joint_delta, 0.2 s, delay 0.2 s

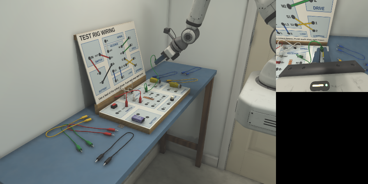R joints 18 38 127 -22 -32 -1, 613 -128 977, 73 -2 -69, 8 -99 12, 11. Torso joints 613. Base. Camera 91 908 1346, 48 -77 -43, -85 -53 0

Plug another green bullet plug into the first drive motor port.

R467590480560377538490 B500500500
